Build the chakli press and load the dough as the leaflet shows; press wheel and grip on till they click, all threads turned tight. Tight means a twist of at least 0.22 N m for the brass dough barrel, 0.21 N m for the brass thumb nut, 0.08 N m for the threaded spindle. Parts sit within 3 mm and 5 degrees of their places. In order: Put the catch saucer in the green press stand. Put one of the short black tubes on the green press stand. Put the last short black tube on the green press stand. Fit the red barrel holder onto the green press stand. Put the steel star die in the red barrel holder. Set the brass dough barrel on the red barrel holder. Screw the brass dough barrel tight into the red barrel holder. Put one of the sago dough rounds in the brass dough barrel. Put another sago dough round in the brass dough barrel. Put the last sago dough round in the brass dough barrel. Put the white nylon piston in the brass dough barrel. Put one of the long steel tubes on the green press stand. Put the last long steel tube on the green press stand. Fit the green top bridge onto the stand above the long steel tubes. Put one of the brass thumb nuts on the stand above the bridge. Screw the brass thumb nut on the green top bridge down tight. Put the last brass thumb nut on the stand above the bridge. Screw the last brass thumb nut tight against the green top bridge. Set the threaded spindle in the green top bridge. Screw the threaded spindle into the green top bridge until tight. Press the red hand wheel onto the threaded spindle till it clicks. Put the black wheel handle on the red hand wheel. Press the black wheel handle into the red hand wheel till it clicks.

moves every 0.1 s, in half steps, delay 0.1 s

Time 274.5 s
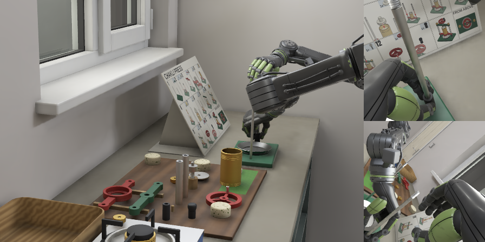C514 R569590741456581461463444426030t515525624i521569626m504570625r488570622l472572609e664580755 L566630725514590541592503461010t516468624i524443625m506444625r490457556l478459551e556573624

L500498498498500500500t500494499i499503499m500501500
L502496498500502500500t499500500i500501500m500501500
L502496498500504500500t500502500i500498500m500498500
L501496496t500504500i500496500m500496500
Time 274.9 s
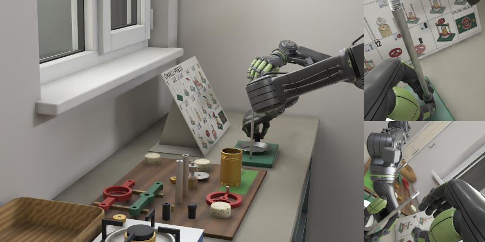C514 R569590741456581461463444426030t515525624i521569626m504570625r488570622l472572609e664580755 L566630724515590541592503460012t516469625i524442626m507444625r490457556l478459551e556573624

L496490480500500500500t500510500i501487500m500486500r500501502l500501501
L489480464500496500500t500514499i500484499m500483500r500503503l501503503
L486452462t500508499i499488499m500487500r500502506l501502505
L488422470t500503500i499495500r500501504e478456472
